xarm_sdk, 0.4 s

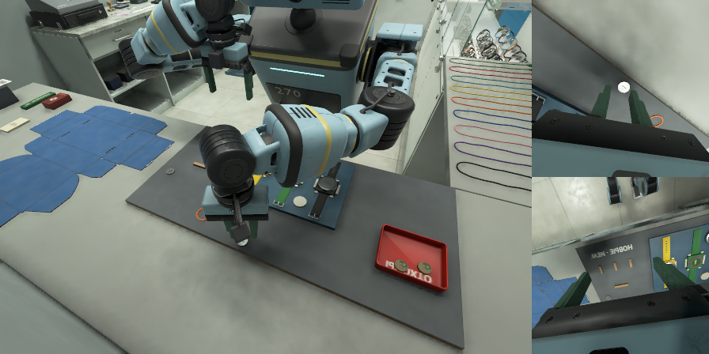R 342 -130 180, 0 0 -100, 0 100 0, 110. L 655 78 54, -1 0 -100, 42 -91 0, 32. Base. Camera 869 262 493, -61 -35 -71, -45 89 -5
right.set_servo_cartesian([341.6, -129.8, 179.8, -180.0, 0.0, 180.0])
right.set_gripper_position(850)
left.set_servo_cartesian([655.4, 77.6, 54.4, 180.0, 0.4, 25.0])
left.set_gripper_position(248)
base.move(0.0, 0.0, 0.0)

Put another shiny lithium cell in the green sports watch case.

right.set_servo_cartesian([341.5, -129.4, 179.8, -180.0, 0.0, 180.0])
left.set_servo_cartesian([657.7, 69.6, 49.4, 180.0, 0.2, 25.9])
base.move(-0.2, -0.1, 0.0)
